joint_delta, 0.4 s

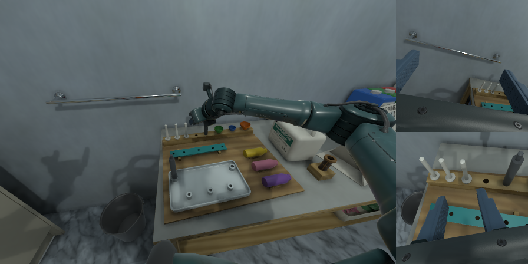R joints 89 41 -87 101 -125 58 50, 607 -115 208, 69 24 -68, 34 -94 1, 40. L joints 54 81 22 139 -94 89 48, 322 315 526, 98 -11 -17, -10 -99 7, 110. Torso joints 350. Base. Head -12 36. Camera 115 -18 514, 79 -17 -59, -21 -98 0

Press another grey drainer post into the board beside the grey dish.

R507450490314501487490500 L499496502501498503500500 B500500500
